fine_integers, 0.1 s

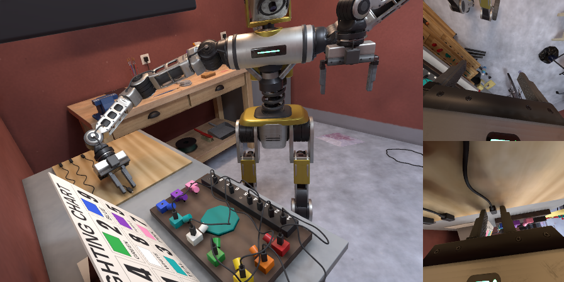R 452 -473 26, 35 61 -71, -87 50 0, 28. L 262 219 260, 0 0 -100, 0 100 0, 110. Base. Camera 1038 44 524, -84 -27 -47, -23 96 -15
45191,-47344,2585,-12050,20935,5044,2775,26181,21864,26006,-1,31414,-4,11000,0,0,0

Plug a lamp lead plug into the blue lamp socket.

45208,-47441,2587,-12054,20949,5038,0,26182,21862,26000,0,31417,0,11000,-1,1,4
